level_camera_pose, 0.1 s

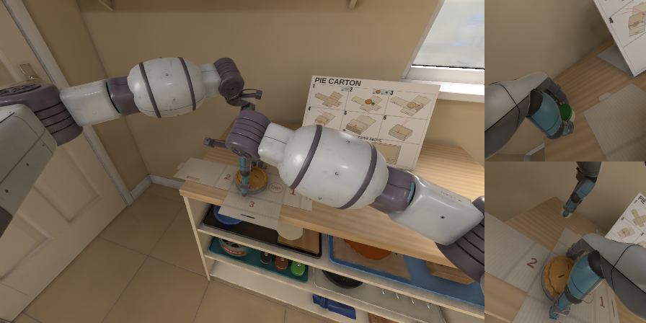R 30 422 455, -1 100 0, 31 1 95, 119, tips 21 -14 152, 30 130 153, 6 130 155. L 15 367 681, 0 100 0, -34 0 -94, 36, tips 21 -28 153, 30 -85 155, 6 -85 154. Base. Head 25 38. Camera 453, 0 62 78, 100 0 0
R507606364499600500531501595119t500500500i500500500m500500500 L504592420500600500466500406036t500500500i500500500m500500500 B500500500 E500500

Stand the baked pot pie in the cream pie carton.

R508599364i500499500 L504592420500600500466500406022t501491498i500507499m500503499 E499500
